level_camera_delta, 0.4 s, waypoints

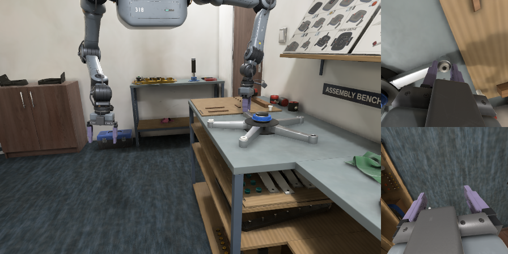R -403 373 1021, -10 99 -7, -99 -10 -11, 94. L 299 320 1309, 0 100 0, 50 0 87, 35. Base. Camera 363, -1 30 95, 100 3 0

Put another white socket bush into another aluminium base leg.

R500500500 L502474507500498499499 B500500500
